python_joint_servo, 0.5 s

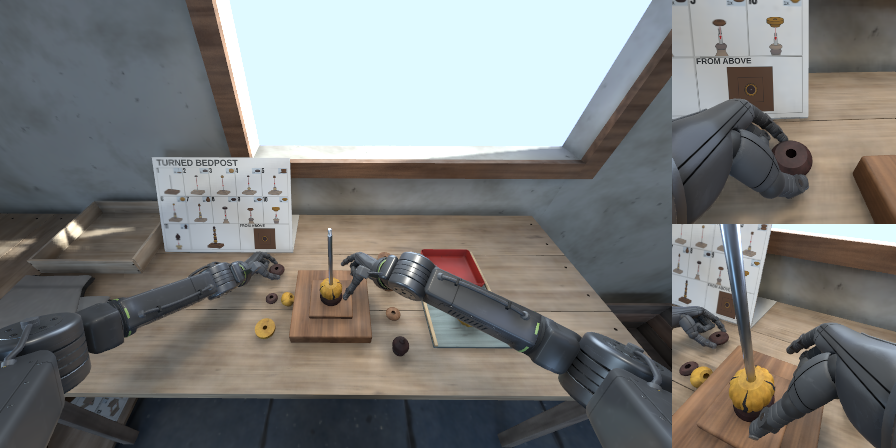R joints 43 38 -64 107 34 -48 77, 522 -22 905, -2 58 -81, 100 4 0, 58, tips 13 -8 104, 13 88 104, 5 37 63, -8 34 55, -18 32 50. L joints 54 42 -86 71 28 -12 100, 631 182 802, 20 -62 -76, -96 -27 -3, 28, tips 13 -11 104, 13 -64 105, 5 -37 53, -9 -35 47, -18 -35 43. Torso joints 756. Base. Head 0 42. Camera 138 1 1433, 74 0 -67, 0 -100 0
right.servo_j([0.759, 0.658, -1.119, 1.869, 0.597, -0.841, 1.340])
right.gripper.move(0.058)
right.move_thumb(0.013, -0.008, 0.104)
right.move_index(0.013, 0.088, 0.104)
right.move_middle(0.005, 0.037, 0.063)
right.move_ring(-0.008, 0.034, 0.055)
right.move_little(-0.018, 0.032, 0.050)
left.servo_j([0.939, 0.726, -1.506, 1.242, 0.484, -0.201, 1.753])
left.gripper.move(0.028)
left.move_thumb(0.013, -0.011, 0.104)
left.move_index(0.013, -0.064, 0.105)
left.move_middle(0.005, -0.037, 0.053)
left.move_ring(-0.009, -0.035, 0.047)
left.move_little(-0.018, -0.035, 0.043)
torso.move(0.756)
base.move(0.000, 0.000, 0.000)
head.move(0.001, 0.735)

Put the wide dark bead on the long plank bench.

right.servo_j([0.751, 0.625, -1.122, 1.851, 0.568, -0.848, 1.351])
right.move_middle(0.005, 0.037, 0.062)
right.move_little(-0.017, 0.032, 0.050)
left.servo_j([0.910, 0.706, -1.484, 1.209, 0.463, -0.190, 1.750])
left.gripper.move(0.013)
left.move_thumb(0.013, -0.020, 0.103)
left.move_index(0.013, -0.055, 0.103)
head.move(-0.002, 0.735)
